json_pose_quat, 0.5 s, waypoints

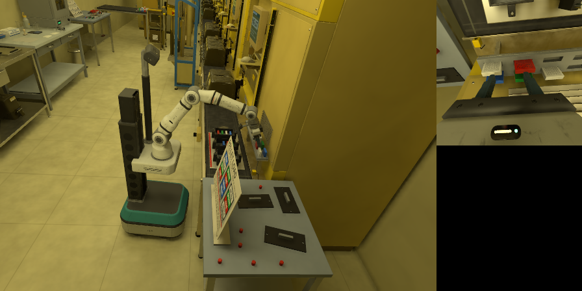R 714 -80 162, 36 4 -93, -10 99 0, 62. Base. Camera 417 -1481 1048, 2 83 -56, 99 4 10
{"arm": {"position": [0.714, -0.080, 0.162], "rotation": [0.183, -0.050, 0.982, 0.010], "gripper": 0.062}, "base": [0.000, 0.000, 0.000]}

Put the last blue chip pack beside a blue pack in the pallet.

{"arm": {"position": [0.767, -0.118, 0.164], "rotation": [0.187, -0.050, 0.981, 0.012]}}
